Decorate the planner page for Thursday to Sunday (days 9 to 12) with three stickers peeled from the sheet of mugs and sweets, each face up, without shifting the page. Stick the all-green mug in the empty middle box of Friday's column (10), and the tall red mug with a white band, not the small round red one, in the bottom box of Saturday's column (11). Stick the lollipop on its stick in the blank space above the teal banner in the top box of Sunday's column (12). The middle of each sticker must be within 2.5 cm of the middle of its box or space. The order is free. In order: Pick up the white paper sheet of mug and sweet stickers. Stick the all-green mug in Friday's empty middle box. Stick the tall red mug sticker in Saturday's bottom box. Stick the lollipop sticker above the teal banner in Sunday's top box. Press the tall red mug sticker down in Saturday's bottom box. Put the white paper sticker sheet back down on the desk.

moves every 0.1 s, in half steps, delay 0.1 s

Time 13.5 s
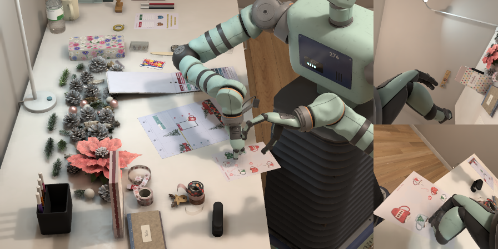C540 R541820603503595531509531405000t518537567i515538604m505537563e502781675 L542749538430556457569569477057t512496604i518426605m503426605e653763523

L496468543383534539500e515540515
Ri498510503 L507486558377532540500
L517508569373530538500
Ri498510503 L524532578373530534500
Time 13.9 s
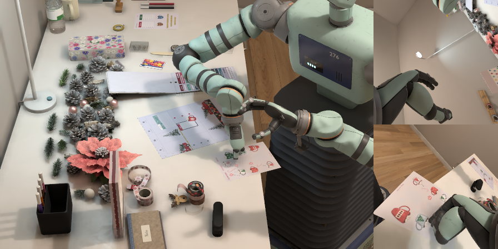C540 R541820603503595531509531405000t518537567i515539604m505537563e502781675 L540742547412498453542541419057t512496604i518426605m503426605e656769525

L530556584376532532500
L536578581380534529500
Ri498511503 L541598572388536525500e516528517
L546610562395538520500e516528517
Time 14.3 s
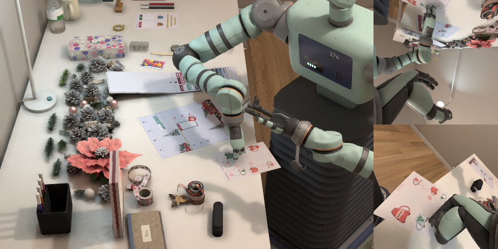C540 R541820603503595531509531405000t518537567i515539604m505537563e502781675 L548755568414449510518453414057t512496604i518426605m503426605e661778529

Ri498512503 L549618550405540515500e513524515
Ri498511503 L552618535417540510500e511520513
L552612523428540505500e511516513
Ri498512503 L553602513438538502500e509514511
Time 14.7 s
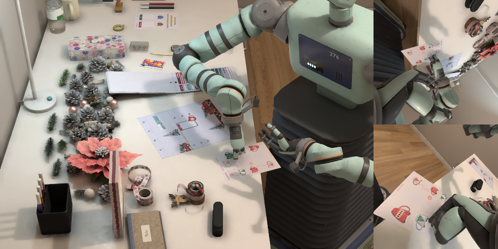C540 R541820603503595531509531405000t518537567i515539604m505537563e502781675 L559781579431466564507409459057t512496604i518426605m503426605e665783533

L551588507448534499500e507512509
L544574502457530496500e505510506
Ri498512503 L536556499467524495500e503506506
L528542499478518496500e500506504
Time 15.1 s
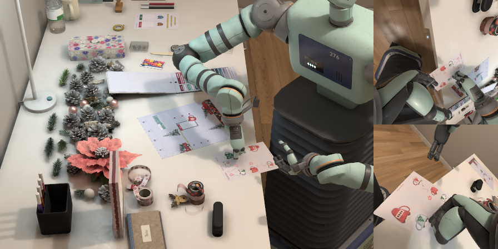C540 R541820603503595531509531405000t518537567i515539604m505537563e502781675 L570801580449494586501400494057t512496604i518426605m503426605e667785535

L520526500486512497500e500504502
L510512499492506497500e498502500
Ri498513503
hold
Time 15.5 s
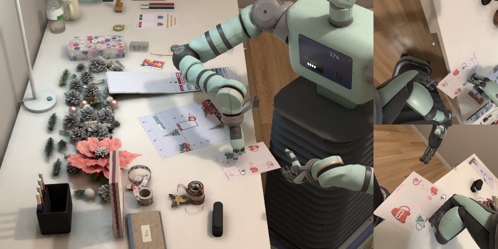C540 R541820603503595531509531405000t518537567i515539604m505537563e502781675 L574807580456504590498400503057t512496604i518426605m503426605e667786535

Ri498512503
Ri498513503
hold
Lt500497500i500502500m500502500
L500512502t500494500i500506500m500505500
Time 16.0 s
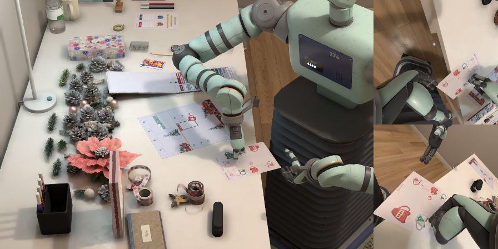C540 R541820603503595531509531405000t518537567i515540604m505537563e502781675 L574807580456504590498400503057t512495604i518426605m503426605e667786535

L500530502t500494500m500505500
L500544502t500494500i500505500m500505500
L498556504t500495500i500505500m500505500
L492550519t500496500i500505500m500505500
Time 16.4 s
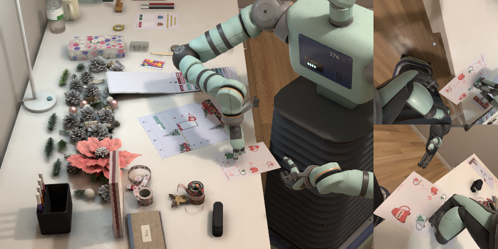C540 R541820603503595531509531405000t518537567i515540604m505537563e502781675 L574817581456504590498400503043t513488604i518433605m504433605e667789538

Ri497514503 L484536540t500496500i500505500m500505500
L475518553t500496500i500505500m500505500
L471504557t500496500i500505500m500505500
L475498553t500496500i500505500m500505500
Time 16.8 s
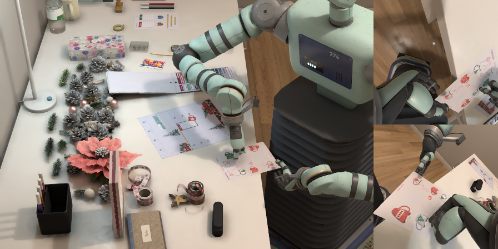C540 R541819603503595531509531405000t518537567i514540604m505537563e502781675 L569822591456503590498400503032t513484604i518440605m504439605e661795542

L480496544t500496500i500505500m500505500
L485496534t500496500i500505500m500505500
L488498525t500496500i500505500m500505500
L493498515t500496500i500505500m500505500
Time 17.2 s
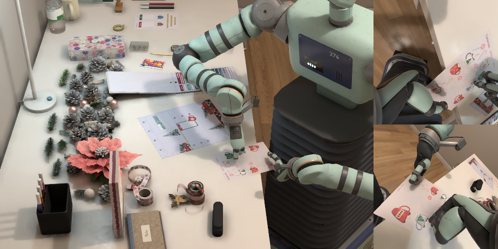C540 R541819603503595531509531405000t518537567i514540604m505537563e502781675 L565822599456504590498400503021t513479604i518446605m504445605e656797544

Lt500496500i500505500m500505500
Lt500496500i500505500m500505500
Lt500496500i500505500m500505500
Lt500496500i500505500m500505500
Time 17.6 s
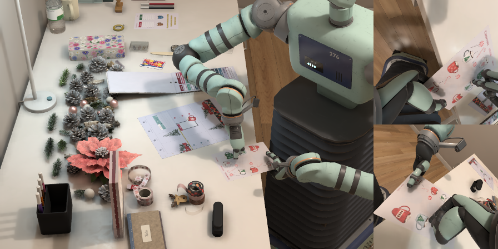C540 R541819603503595531509531405000t518537567i514540604m505537563e502781675 L564822599456504590498400503012t513476604i518451605m504451605e656798544

Ri497514502 Lt500495500i500506500m500505500
R500500500 Lt500495500i500505500m500505500
R500494500i497515502 Lt500495500i500501499m500501499
R499476506i498513502 Lt500495500m500500499
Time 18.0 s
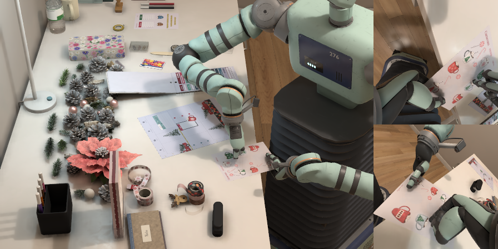C540 R541819603503595531509531405000t518537567i514544606m505537563e502780675 L564822599456504590498400503001t513469604i518456606m504455606e656798544

R500454516i498511501 Lt500495500i500500499
R499438530i500498500 Lt500497499i500504499m500501500
R496430543i501493498 Lt502482492i498515493m500506497
R497450532i501492498 Lt504469482i497523487m501511494
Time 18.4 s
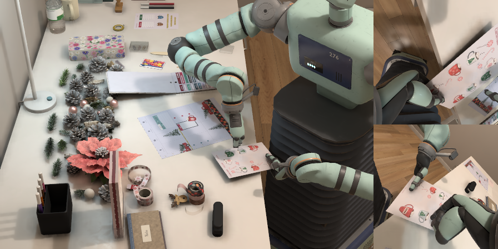C540 R540809607503595531509531405000t518537567i513548607m505537563e498774676 L564822599456504590498400503000t513467605i518459605m504456605e656798544

R499480514 Lt506464476i496526484m501513493
R500494502i501496499
Ri500498499
Li496526483m500513492
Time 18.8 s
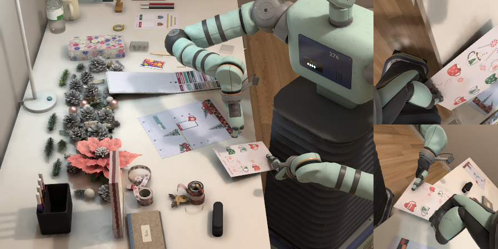C540 R540805610503595531509531405000t518537567i515540605m505537563e496769679 L564822599456504590498400503000t512465603i518460605m503457605e656798544

hold
Rt501501501i500502501
Rt509508505i498520504m500500510
Rt520521507i500548499m498515533
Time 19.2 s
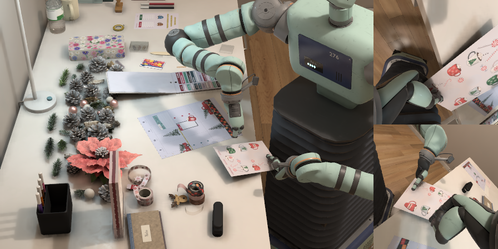C540 R540805610503595531509531405000t520539569i514546606m505536565e496769679 L564822599456504590498400503000t512465603i518460605m505457605e656798544

Rt525532503i505567483m498557540
Rt521536494i508557476m499583516
Rt512531486i507534479m501575488
Rt503520486i505515486
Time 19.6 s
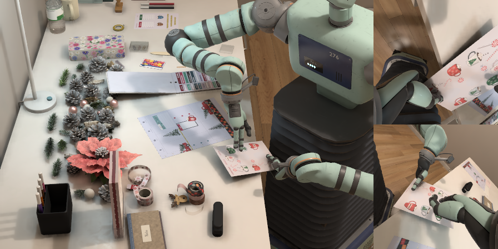C540 R540805610503595531509531405023t550577570i520612590m503614598e496769679 L564822599456504590498400503000t512465603i518460605m505457605e656798544

Rt497510492i503506494m500512490 Li496525483
Rt496505497i502504496m500504496 Lt507467476i497524483
R500492504498500500500t497502500i501504495 L500490502t508467477i496524484
R495480515492500497500e501502530 L500474504496500496500t508468477
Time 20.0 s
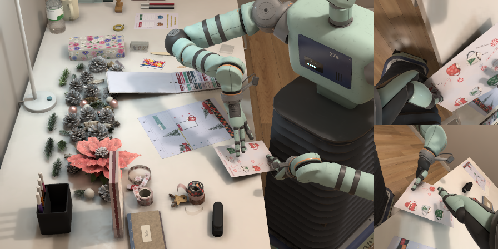C540 R540804610503595531509530405023t547588561i522618585m504628586e496768680 L564821599456504590498400503000t512465603i518460605m505457605e656798544

R489466529487500491500e502496560 L499456508493498491500t508466478i496525484e477488486
R484456540483498486500t499500501 L495442515489498489500e464482481
R480458548478500484500 L492438523487498485500
R475476557478500484500t501499500 L485448538484498481500
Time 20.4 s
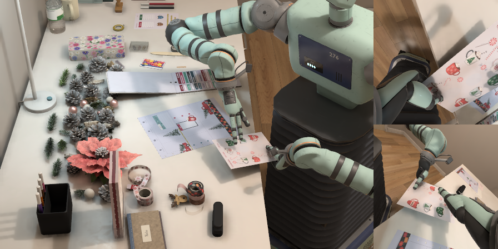C540 R537797616510597520512519402023t546588562i522618585m504629586e496767691 L563812601455513589491401510000t512465603i518460605m505457605e652795541

R474498563481500486500t499500500 L479464552484498481500
R474518565483500488500t501500500e560498621 L475480559484498481500
R474532565483500488500e573514610 L474492563484498481500
R474536565483500488500e579520595 L474498563482498482500
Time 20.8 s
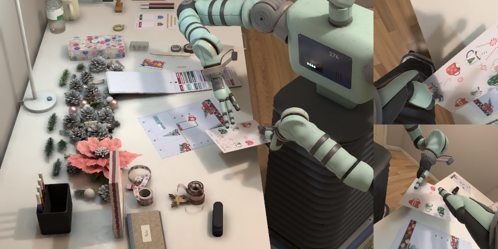C540 R532798629521598505513503401023t547587562i522618585m504629586e505764718 L558807612457530585477405521000t512465603i518460605m505457605e633790539

R474538563485500489500e578524579 L476502561484498481500
R474538563487500489500e579528565 L479506554486498483500
R476540561487500491500 L484516542489498487500t509466478m500514491
R483544550489500493500 L492524523
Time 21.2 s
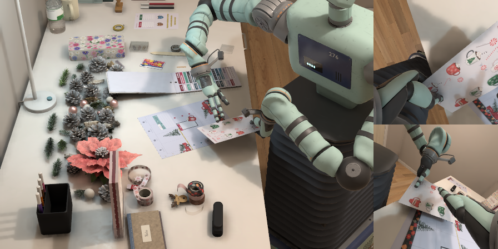C540 R525807643530595493512489401023t547587562i522618585m504629586e523769737 L553809625461545580464412531000t512465603i518460605m505457605e613786547

R489548535493500495500 L499528506498500498500
R498546516498498496500 L502522500m501511493
R500540504 L504512500
R502528500 L502504500
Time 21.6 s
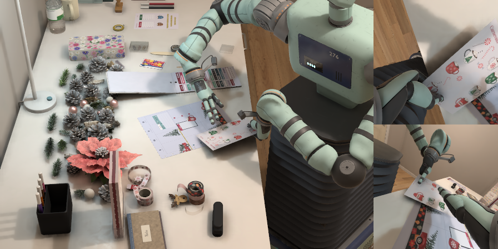C540 R523819649534593488512483402023t547587562i522618585m504629586e535777741 L552815627462547579462414533000t513465603i518460605m504457604e611787550

R502514500 L502500500
R502504500 Lm500513492
hold
hold
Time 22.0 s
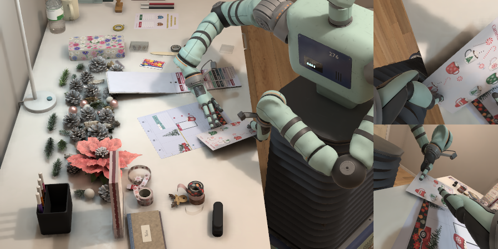C540 R523821649533594489512484402023t547587562i522618585m504629586e535778741 L552815627462547579462414533000t513465603i518460605m504457604e611787550

hold
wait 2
R504496498 L504498498
hold
hold
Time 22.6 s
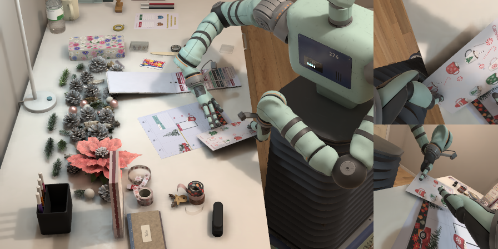C540 R523821648533594489512484402023t547587562i522618585m504629586e535778741 L552815627462547579462414533000t513465603i518460605m504457604e611787550

hold
R502500502
R502506502
R502510502
R502510502
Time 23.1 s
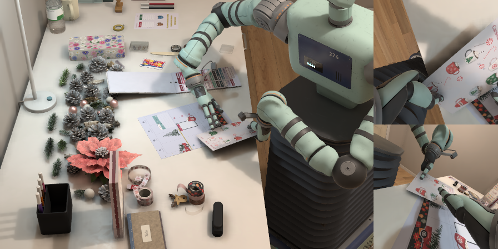C540 R523822649533594489512484402023t547587562i522618585m504629586e536779741 L552815627462547579462414533000t513465603i518460605m504457604e611787550

R502510502
R502506502
R502504502
R502504500
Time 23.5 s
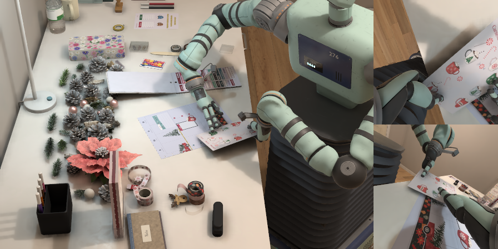C540 R523825649533594489512484402023t547587562i522618585m504629586e536780741 L552815627462547579462414533000t513465603i518460605m504457604e611787550

R502504500
R502504500
R504504500
hold
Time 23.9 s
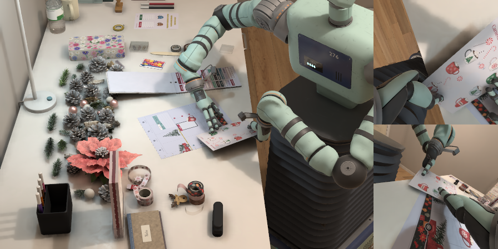C540 R523826649533594488512483402024t547587562i522618585m505631583e537781740 L552815627462547579462414533000t513465603i518460605m504457604e611787550

R502502500m499497503
hold
Rm498496504
Rm498497504
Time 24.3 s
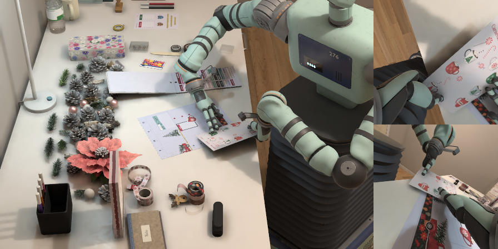C540 R523826649533593488512483402024t547587562i522618585m505631583e537781740 L552815627462547579462414533000t513465603i518460605m504457604e611787550

hold
R502500502m498497504
Rm498495506
R502502500
Rm497494507
Ri500504495m499489511
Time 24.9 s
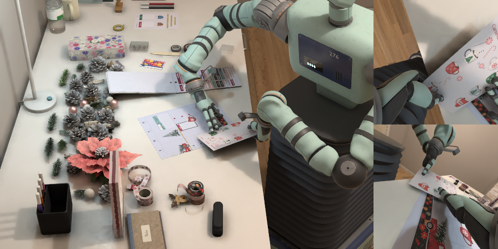C540 R523827649533593487512482402025t547587562i522618585m505631583e537781740 L552815627462547579462414533000t513465603i518460605m504457604e611787550

Rm499486513
hold
R504504502
hold
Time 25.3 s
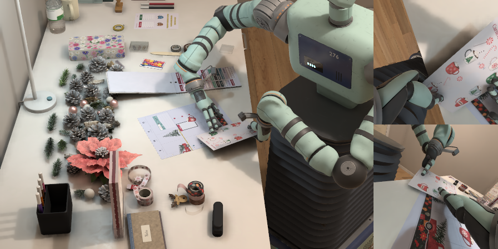C540 R523826648533593486512482402025t547587562i522620582m505629585e538782740 L552815627462547579462414533000t513465603i518460605m504457604e611787550

Lt509467478i496526483m501514491
hold
hold
Lm502513492
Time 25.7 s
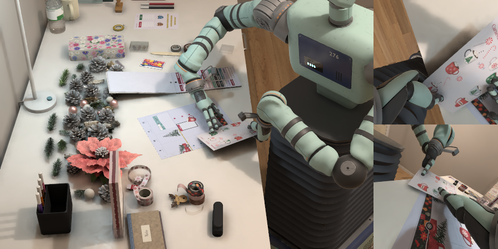C540 R523826649533593486512481402025t547587562i522620582m505629585e538782740 L552815627462547579462414533000t513465603i518460605m503457604e611787550

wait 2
R502504502
R500504502
R498504502
R496506502
R492506503
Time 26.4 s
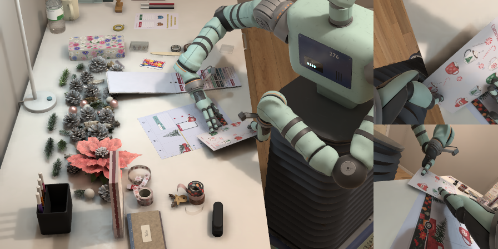C540 R522827649533593486512481402024t547587562i522620582m507629585e537782740 L552815627461547579462413533000t513465603i518460605m502457604e611787550

R490504503
R490504503
R488506503 L502496500
R490506503
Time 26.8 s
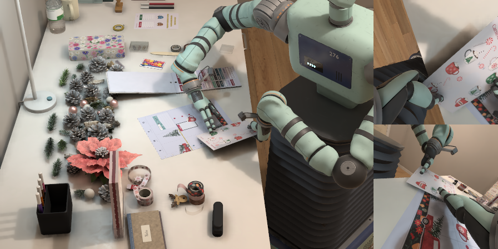C540 R520827649533593486512481403024t547587562i522620582m509627586e536782739 L552815627461547579462414533000t513465603i518460605m502457604e611787550

R494504503
hold
hold
R502496500
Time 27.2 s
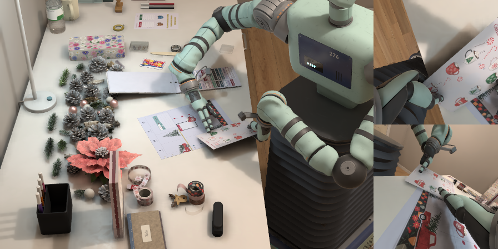C540 R519827649533593486512481403024t547587562i522620582m510627587e536782739 L552815627461547579462414533000t513465603i518460605m502457604e611787550

R502486500
R502476502
R502468500504500502500m497492507 L502496500
R501468494500494504500m499494505 L500492498
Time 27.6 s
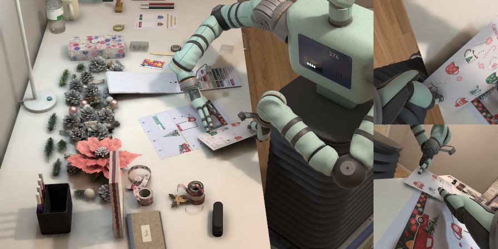C540 R519824649533594488512483402020t547587562i522620582m504619595e534779740 L552815627462547579462414533000t513465603i518460605m502457604e611787550

R499472488499486506500 L496486498498500500500
R498470484497478510500 L491484495496502500500
R498466478495474513500i500501498 L487484493
R496464476495474515500 L483490492498502500500
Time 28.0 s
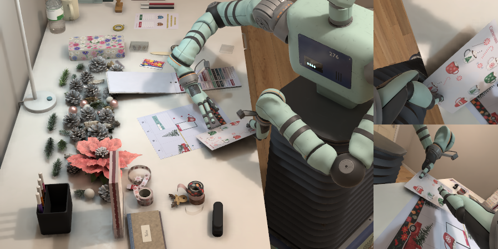C540 R518817646529595490525482405017t547587562i522620582m504614598e527776737 L551813626462548579462414535000t513465603i518460605m502458604e608784549

R496464474495472515500 L481494492496502502500
R495468472495472515500 L481496492
R495472468495472515500 L483498492498502500500
R492474463495472513500 L481498490498502500500e490496505
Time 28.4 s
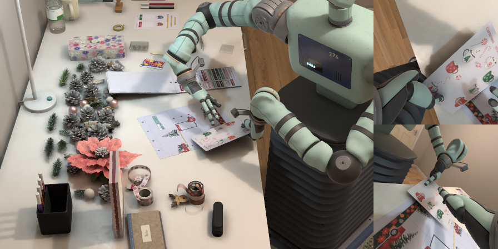C540 R517812641521597492544483412017t547587562i522619583m504614598e520774732 L547812624463549578463414537000t513465603i518460605m502458604e606783549

R492476461495474513500 L481498490496502500500e491496507
R492478459495474515500 L485502491e492496505
R492480459495472515500 L489506495t508467479m502513491
R492480461495474513500 L496508496
